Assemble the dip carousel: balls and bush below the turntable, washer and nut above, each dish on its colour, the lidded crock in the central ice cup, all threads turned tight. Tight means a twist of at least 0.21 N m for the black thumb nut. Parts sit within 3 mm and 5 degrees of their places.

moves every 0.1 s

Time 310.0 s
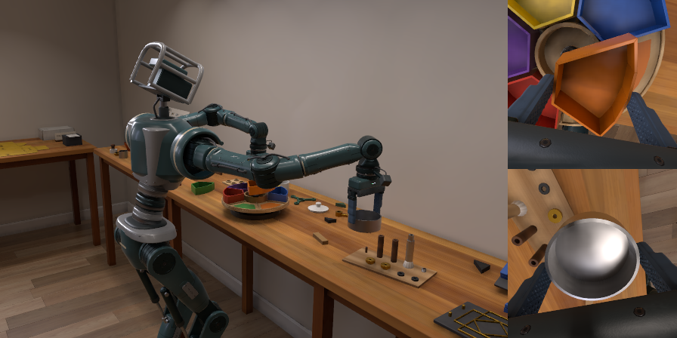C515 R589627579500600500420500440097e515590582 L509636705500600501559500419084e458574763

B503475500
B502479501
B502482501
B502486500
B501490500
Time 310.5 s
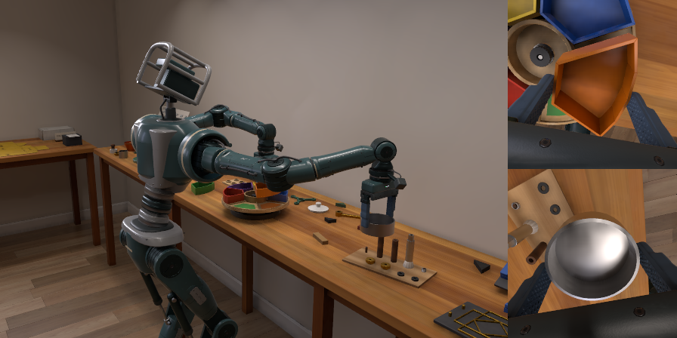C515 R596627572500600499420500440097e522590574 L516636698500600501559500419084e466574755

B501494500
hold
hold
hold
hold
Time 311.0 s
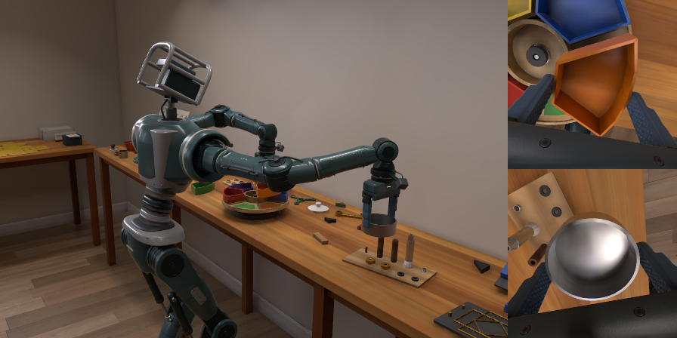C515 R596627571500600499420500440097e524590573 L517636698500600501559500419084e467574754

hold
L501501500
L504506498
L506513495
L505519496
L502522499499499500500
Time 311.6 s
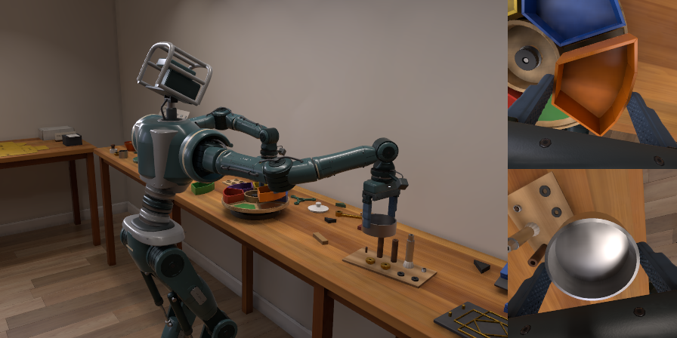C515 R596627571500600499420500440097e524590573 L519641696500600501559501419084e468577752

L500521500
L500519501500500500500
L500512500
L500504500500500500510
L500501500500500500508
